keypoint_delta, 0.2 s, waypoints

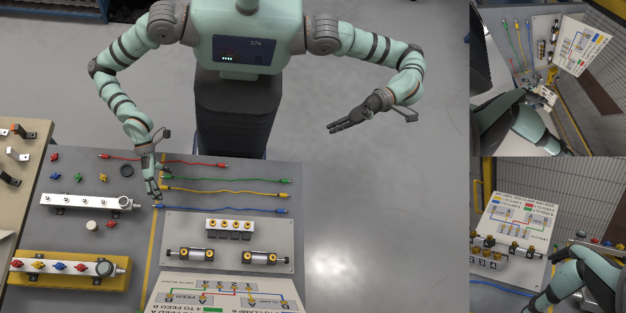R -154 1149 422, 52 81 -27, -25 -16 -95, 81, tips 13 -10 103, 18 89 104, 3 90 105. L 330 798 468, -68 -51 -54, 58 -81 3, 81, tips 13 10 103, 18 -89 104, 3 -90 105. Base. Camera 2120, 6 91 41, 100 -6 0

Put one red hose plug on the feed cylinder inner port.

R500500500t500500500i500500500m500500500 L474505490631557412556442455t500500500i500500500m500500500 B500500500
